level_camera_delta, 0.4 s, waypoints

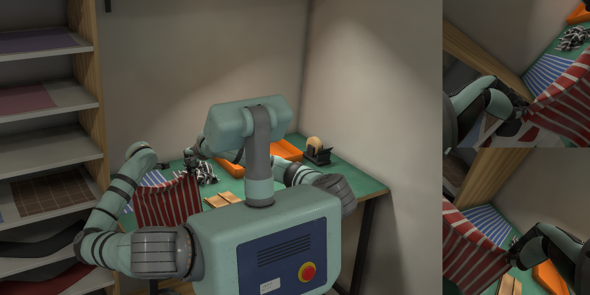R -88 816 1479, -9 98 15, -47 -18 86, 0, tips 13 25 104, 16 36 103, 3 36 103. L -261 816 1382, -9 98 15, 48 17 -86, 0, tips 13 -26 104, 18 -37 104, 4 -37 104. Base. Camera 1013, 1 44 90, 100 -2 0

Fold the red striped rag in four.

R503465479500500500500t501514496i500493497m501499499 L503465480500500500501t501485496i498508496m500502499 B500500500
